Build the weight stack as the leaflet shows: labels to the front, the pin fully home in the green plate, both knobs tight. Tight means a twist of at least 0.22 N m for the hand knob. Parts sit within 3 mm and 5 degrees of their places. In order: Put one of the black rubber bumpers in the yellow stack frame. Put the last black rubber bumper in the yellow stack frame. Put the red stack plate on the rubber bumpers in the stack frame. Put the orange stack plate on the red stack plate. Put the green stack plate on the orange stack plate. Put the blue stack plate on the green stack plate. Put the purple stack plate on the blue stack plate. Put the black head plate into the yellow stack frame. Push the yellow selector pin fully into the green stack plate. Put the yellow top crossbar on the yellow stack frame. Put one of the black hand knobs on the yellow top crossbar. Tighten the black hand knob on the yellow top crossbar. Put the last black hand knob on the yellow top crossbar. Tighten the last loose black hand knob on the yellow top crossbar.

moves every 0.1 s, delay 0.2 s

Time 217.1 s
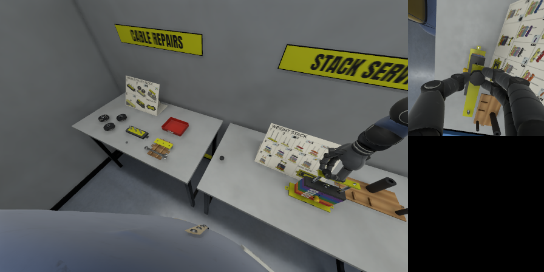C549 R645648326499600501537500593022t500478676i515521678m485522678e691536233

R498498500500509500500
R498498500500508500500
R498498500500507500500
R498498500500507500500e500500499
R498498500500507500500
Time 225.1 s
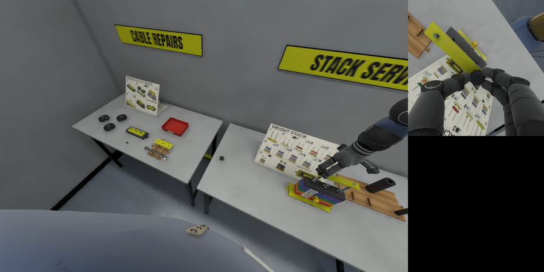C549 R646649327499600501402499479021t500478676i515521678m485522678e691531234

R498498500500496500500
hold
hold
hold
hold
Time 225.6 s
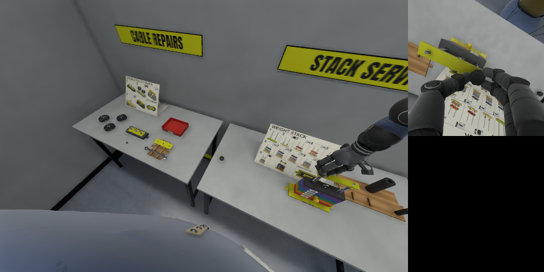C549 R646649327499600500400499502021t500478676i515522678m485521678e691533234

R498498499500504500500e499493500
R498498499500510500500e498485500
R498499499500511500500
R498498499500509500500
R499498499500505500500
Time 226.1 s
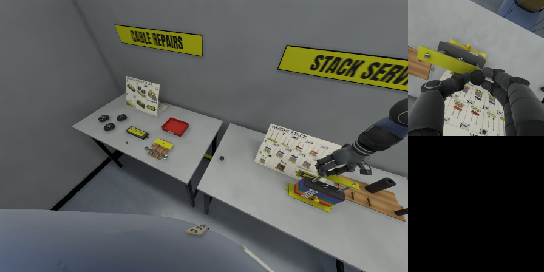C549 R646649327499600500401499513021t500478676i515521678m485522678e690529234

hold
hold
R498498500t500510497i500493498m500492498
R498496500t500501500i500499500m500499500
R498489500t500499500i500502500m500501500
R498481500t500498500i500503500m500502500
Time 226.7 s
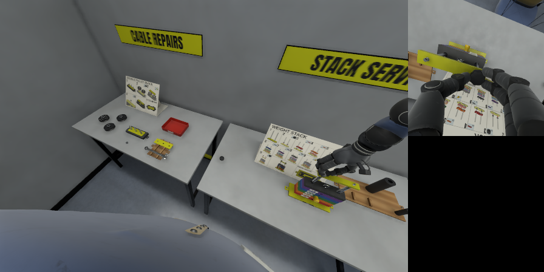C549 R646649327499600500402499518022t500477676i515522678m485523678e690529234

R494481504500500500500t500497499i500503499m500504499e498491502
R488487509500497499500t500491500i500508500m500509500
R478493518500493499500t500485500i500514500m500514500
R470496526500490500500m500511500
R463500531499487500500e487493546
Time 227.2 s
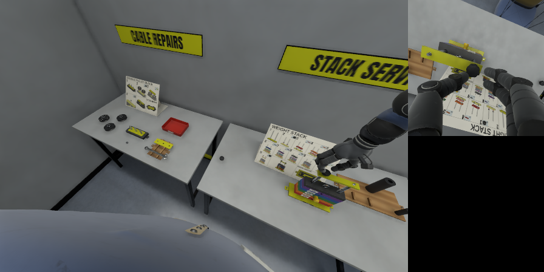C549 R643642330500600501401499515036t500470676i515528678m485529678e689525236

R459504532499485500500e484494550
R456508531500483499500e482500551
R455511528500483499500e482504548
R455515526500482500500e480506547
R456519524500482500500e479508545
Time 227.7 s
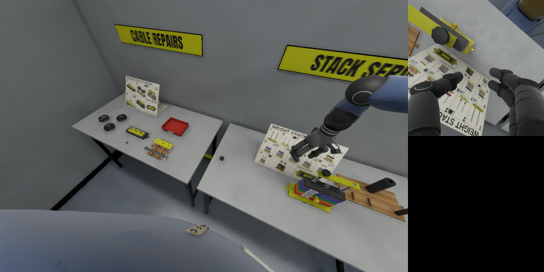C549 R621645346501600499401500487055t500460677i515538678m485538678e681522262

R456522522500482500500e478512544
R456524520500481500500e477514542
R457526518500482500500e476516540
R457528517500482501500e474518539
R457529516501482501500e474519536
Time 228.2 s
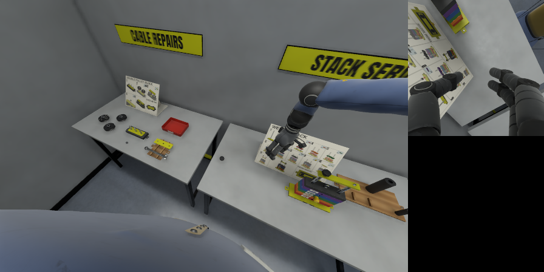C549 R597657359502600498412500453055t500460677i515538678m485538678e667526289

R457529516501483500500e473520535
R457529515501483500500e471520534
R457529516501483501500
R457528517501484501500
R457527518501485501500
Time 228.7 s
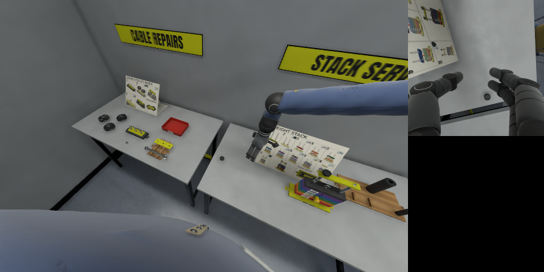C549 R574674368502600498433499426055t500460677i515538678m485538678e650536311

R457527518501485500500e464520529
R457526519501485500500e462519528
R458525521502486501500
R458525521502486501500e461519523
R463525519501488500500
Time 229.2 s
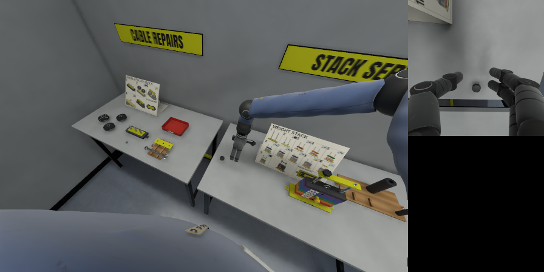C549 R550690379501600498457499410055t500460677i515538678m485538678e629547328

R469522517501491501500
R480518510502494501500
R491513505502497500500
R496506501501499500500
hold
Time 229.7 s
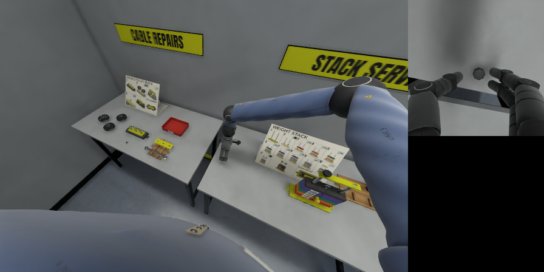C549 R535703387500600500475500403055t500460677i515538678m485538678e612557337

hold
R499499500
hold
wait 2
R497504498500499500500t500508500i500492500m500492500
R496511497t500512500i500488500m500488500
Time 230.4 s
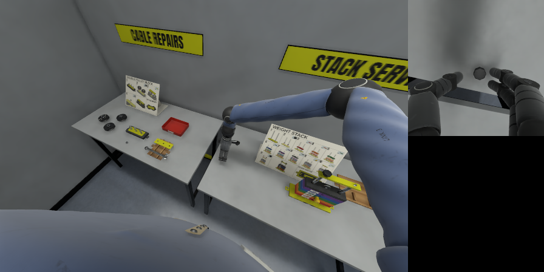C549 R534704387500600500475500403055t500460677i515538678m485538678e610558338

R495516496t500512500i500488500m500488500
R496518497500499500500t500512500i500488500m500488500
R497515498t500502500i500498500m500499500
R498510499500500500500t500509497i500493498m500494498e494507502
R499505499t500516494i500488496m500488496
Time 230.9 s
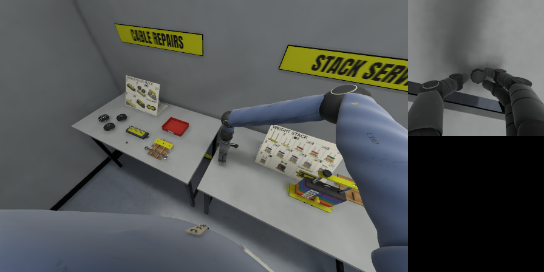C549 R533712386500600500477500403026t500475677i515524678m485524678e608563338

Rt500515495m500488497
Rt500514495i500488496m500488497
Rt500516494i500486496m500487496
Rt500518493i500485495m500486495
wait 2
R499491499
R499482498
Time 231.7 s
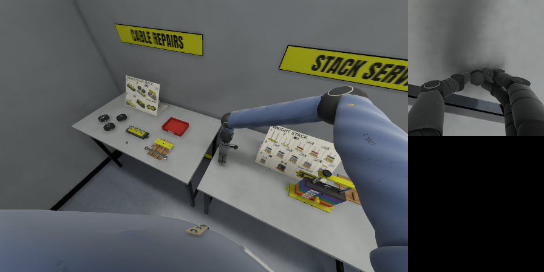C549 R533714386500600500476500403022t500478676i515522677m485522677e607565339

R503476495
R509474490
R516470483500499500500
R521466477499498500500
R525465473499497500500
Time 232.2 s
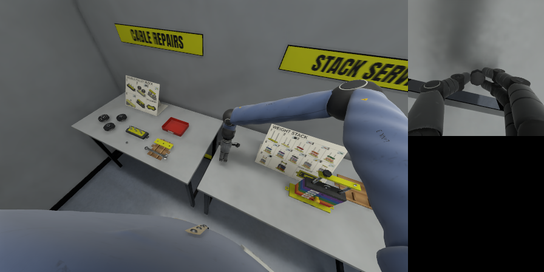C549 R535705384500600500476500403022t500478676i515522677m485522677e613558337

R527465470499496500500e534469480
R527465469499495500500e531468479
R526466469499495500500e533471476
R527467468499494500500e532473474
R528467468499492500500
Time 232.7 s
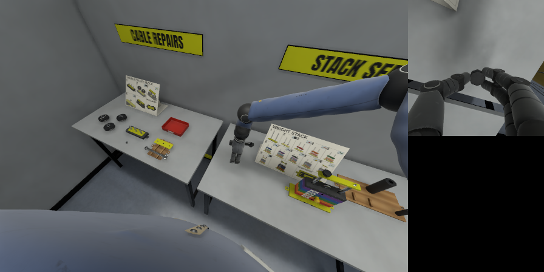C549 R549685369500600501483501401022t500478676i515522677m485522677e630541327

R528468468499491500500
R528468467499490500500
R529469467499489500500e529474465
R530469467499487500500e528473462
R531470468499486500500e529475458
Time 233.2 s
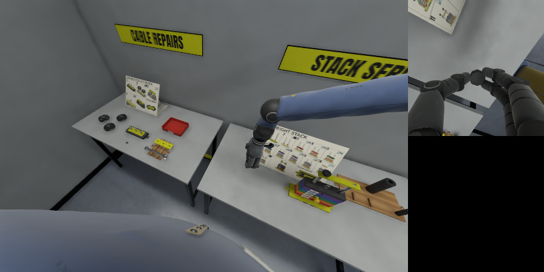C549 R565668351499600501498501400022t500478676i515522677m485522677e649526310

R533472469499484499500
R534475471499483499500
R535477473499482500500
R535480475499482500500e525486451
R535482478499482500500e523491452
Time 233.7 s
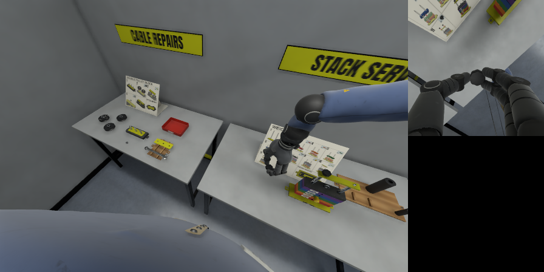C549 R584652335499600501527502404022t500478676i515522677m485522677e665512287

R535484481499482499500e528509450
R536486482499482499500e527514450
R538488484500482499500e521506451
R539489487500482499500e516501454
R540490488499482499500e514503456
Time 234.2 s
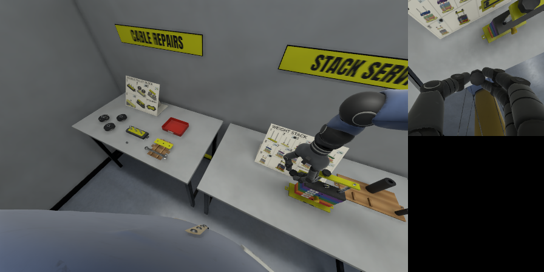C549 R605643323499600501559501419022t500478676i515522677m485522677e680511259

R542491489499482499500e512504457
R544493490500482499500e510504458
R545494492500482499500
R548495493500483499500
R550496493500483499500
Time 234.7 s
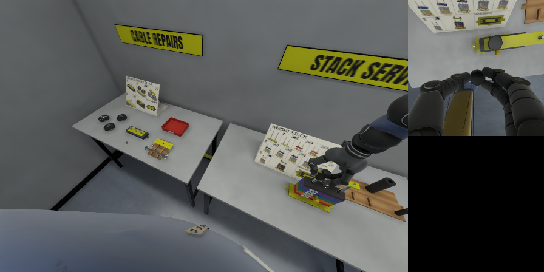C549 R629639317499600501583502445022t500478676i515522677m485522677e687512235

R551497495500483499500e504507472
R550499496499484499500e503505478
R545502497499486498500e503507483
R538505498500489498500e502507489
R527507499500493498500
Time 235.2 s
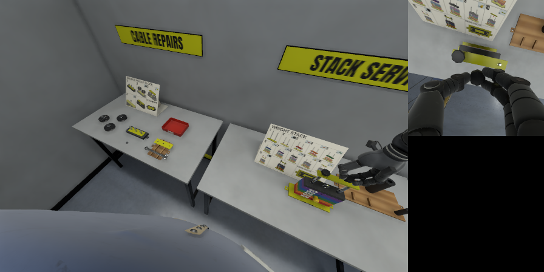C549 R657638315498600500597502475022t500478676i515522677m485522677e690517217

R515509499500496499500
R506510500
R500510500
hold
R498500499
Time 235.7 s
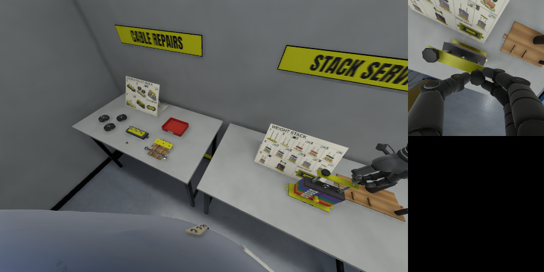C549 R671643314499600500599501487022t500478676i515522677m485522677e690520214

hold
hold
hold
hold
hold
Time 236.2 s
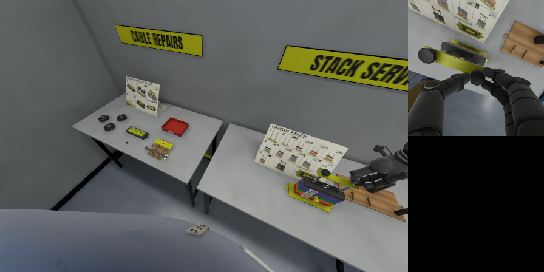C549 R671645314500600500599500487022t500478676i515522677m485522677e691521215

R498500500
R499502501
R499503501e502510500
R498503500e503513498
R499503499e502510499
R499502500e502507498
R498503499
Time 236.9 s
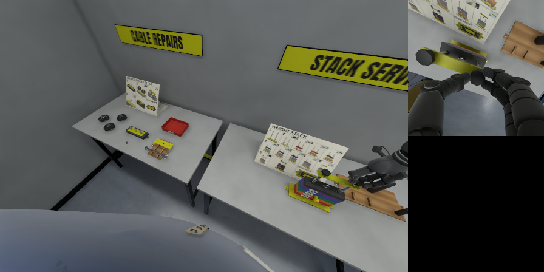C549 R671647314500600500599500487022t500478676i515522677m485522677e691523215

R498498499
hold
hold
hold
hold
hold
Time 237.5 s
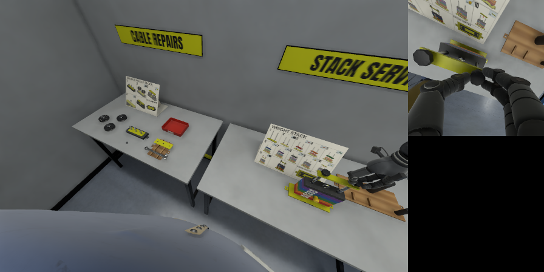C549 R672648314500600500599500487022t500478676i515522677m485522677e692525215

R497498500500516500500
R498498500500533500500
R498499500500542500500e501506499
R498499500500546499500
R498498500500547499500e501504499
R498498500500547500500
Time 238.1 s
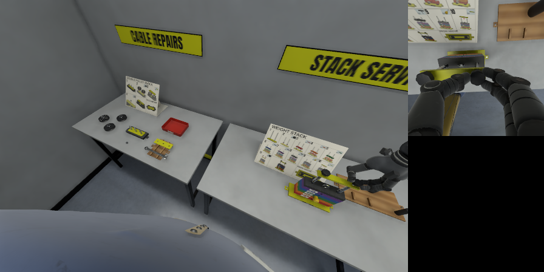C549 R672648315500600500580500440022t500478676i515522677m485522677e692526214

R498499500500547500500
R498499500500547500500e501505499
R498498499500547500500
R498498499500547500500
R498499499500547500500e501505498
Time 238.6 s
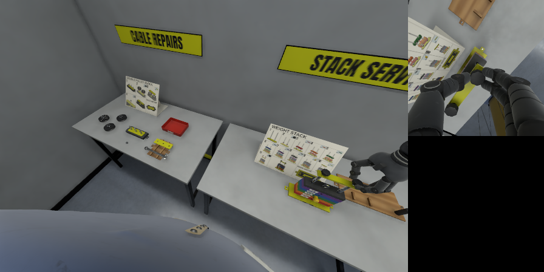C549 R672648315500600500502500400022t500478676i515522678m485522677e692528214

R498499499500548500500
R498499499500548499500
R498499499500547499500e501505498
R497499499500547500500
R497498499500547500500e501505498
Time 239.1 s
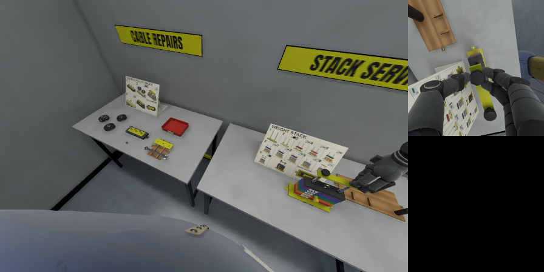C549 R673648315501600500422501438022t500478676i515522677m485522677e692531214

R497499499500547500500
R497499499500547500500e501504497
R497498499500548500500
R497499499500547500500
R497499499500547500500e500503499
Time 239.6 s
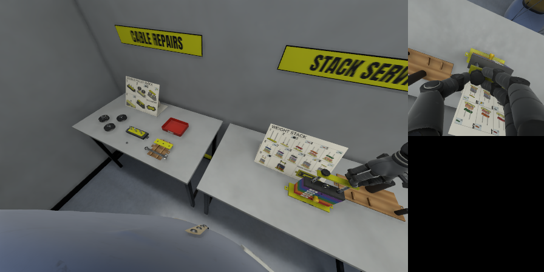C549 R673648314500600500403500523022t500477676i515521677m485521677e693533213

R497499499500547500500
R496498499500547500500
R496498500500547500500e501504498
R496497500500547500500e501502498
R496497500500547499500e501503498
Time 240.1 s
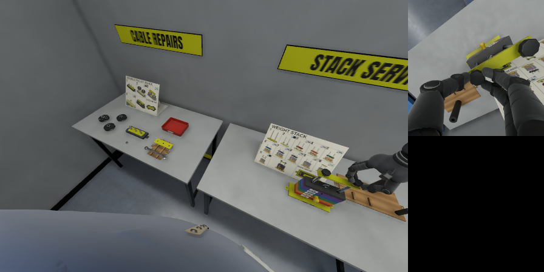C549 R673647314500600500459500591022t500477676i515521677m485522677e693534212

R496496500500548499500e501504498
R496496500500547500500e500503500
R496496500500547500500e500502500
R497495500500539500500
R497495500500523500500
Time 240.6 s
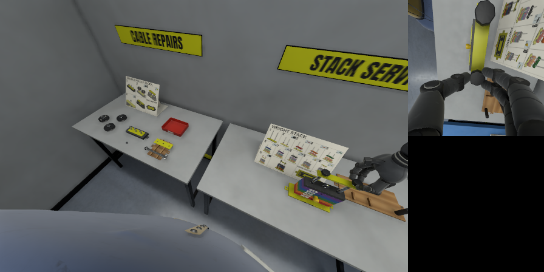C549 R672647314500600500547500588022t500477676i515521678m485522677e693535212

R497495500500511500500
R497495500500507500500
R497495500501506500500
R497495500501506499500
R497495500500507500500m500485495
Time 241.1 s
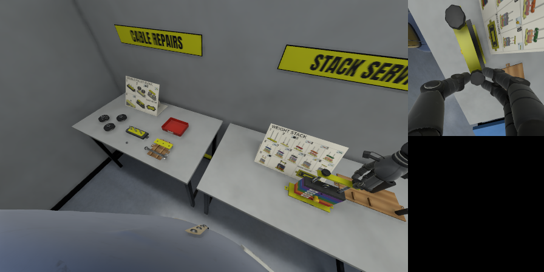C549 R671647314500600500575500567022t500478676i515522678m485522677e693536212

R497495500500507500500
R498495500500506500500
R498495500500506500500
R497495500500507500500
R497495500500507500500
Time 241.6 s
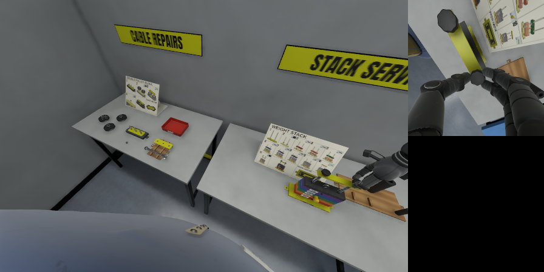C549 R671647314500600500582500557022t500478676i515522678m485522678e693537211

R498495500500506500500
R497495500500506500500
R497496501500505500500e501511500
R498496501500504500500e502524498
R499496500500503501500e502525495
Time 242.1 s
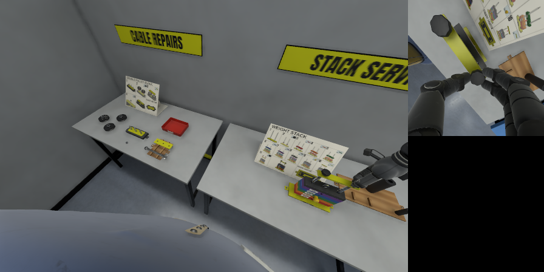C549 R671647314500600500589500546022t500478676i515522678m485522678e693538211

hold
R498496500500501500500
hold
hold
R498498499
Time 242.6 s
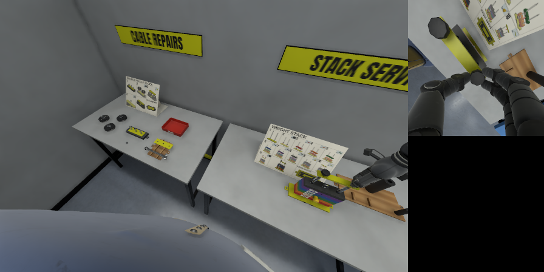C549 R672648314500600500591500542022t500478676i515522678m485522678e694546211

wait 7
R498497500500498500500t500514495i500488496m500488495
R498496500500493500500t500505498i500495498m500495498e500493500
R498496500500483500500t500499500i500501500m500501500e499483502
R499496500500473500500t500498500i500502500m500502500e498475503
R499496499500468500500t500497500i500503500m500503500e498479502
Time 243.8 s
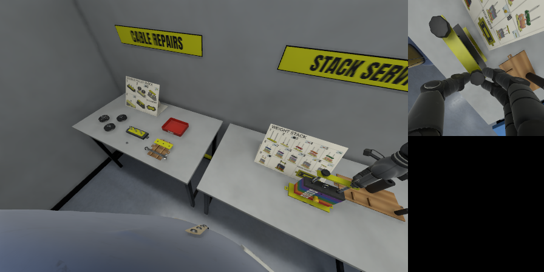C549 R672648314500600500588500547022t500477676i515522678m485522677e694545211

R499497499500466500500t500497500i500504500m500504500e500491498
R500499499500466500500t500496500i500504500m500505500
R500499499500463500500i500503500m500503500
R500499499500458500500e500498498
R499499499500455500500t500499500
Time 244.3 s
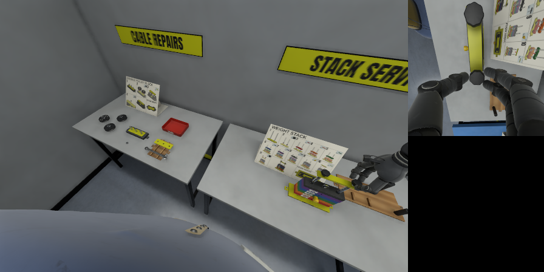C549 R672648314500600500547500589032t500473676i515527678m485527678e694537212

R499498500500455500500t500499500
R499498499500455500500e500498499
R499498499500455500500
R499498500500455500500e500497500
R499499501500455500500
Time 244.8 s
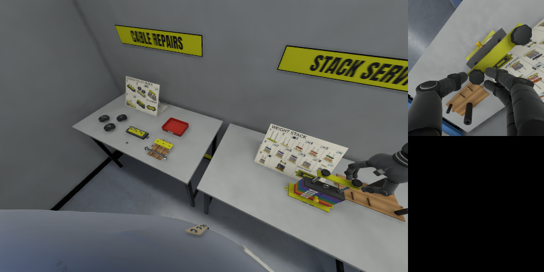C549 R673648314500600500464500593036t500470676i515528678m485529678e693535212

R499499501500454500500e500498501
R499499500500454500500
R498498501501453500500e499497501
R498498501501453500500
R498498500500453500500
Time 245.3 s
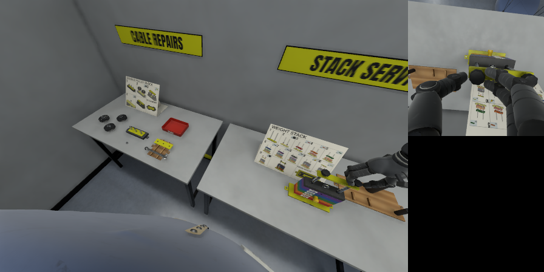C549 R673648314500600500405500531036t500470676i515528678m485529678e693533212

R498499500500453500500e500497501
R498499500500453500500
R498498500500453500500
R498498500500454500500e500498500
R497498500501453500500
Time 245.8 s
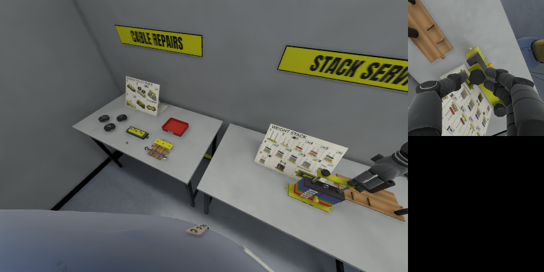C549 R673648315500600500418500443036t500470676i515528678m485529678e693531213

R497498500501453500500e499496501
R498499499500454500500
R498498500500456500500
R497499500500457500500
R497499499500457500500
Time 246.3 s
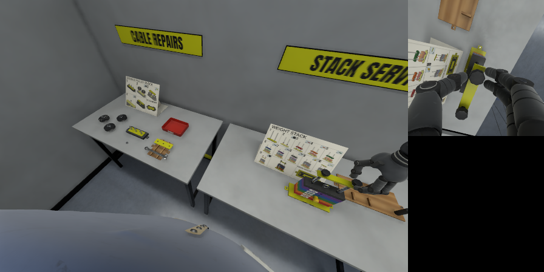C549 R672648315500600500494500400036t500470676i515528678m485529678e692529214

R498499499501455500500
R498498499501454500500
R498498498500453500500e500498499
R498498499500453500500
R498499499500453500500e499496502
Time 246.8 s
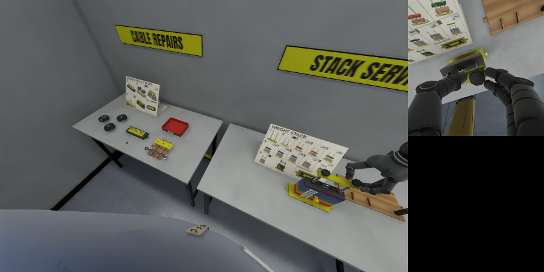C549 R672648315500600500572501431036t500470676i515528678m485529678e692529214

R498499498500453500500
R498498498500461500500
R498498499500480500500
hold
hold
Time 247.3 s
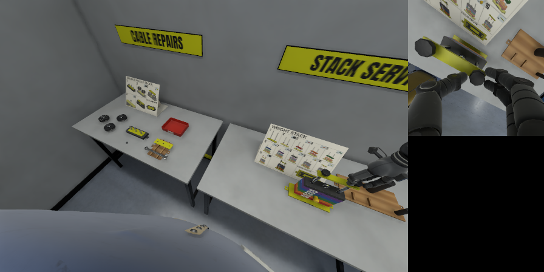C549 R672648314500600500599500511036t500470676i515528678m485529678e692526214

R498498500500502500500t500502500i500498500m500498500
R498498500500505500500t500510500i500489500m500490500
R499498500500511500500t500512500i500488500m500489500
R499498500500518500500t500507500i500494500m500493500
R498498500500530500500t500503498i500499498m500498498e500501501
